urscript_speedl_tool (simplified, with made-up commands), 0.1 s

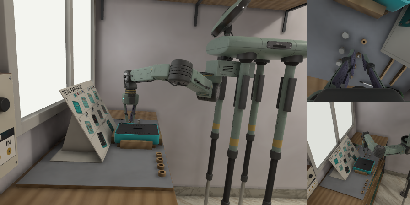R -123 324 1157, 0 100 0, -93 -1 -36, 20. Base. Camera 1144, 1 19 98, 100 -6 0

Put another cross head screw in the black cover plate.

speedl(in_tool([0.008, 0.002, 0.073, 0.00, 0.00, 0.00]), a=5)
rq_move(213)
set_base([0.000, 0.000, 0.00])
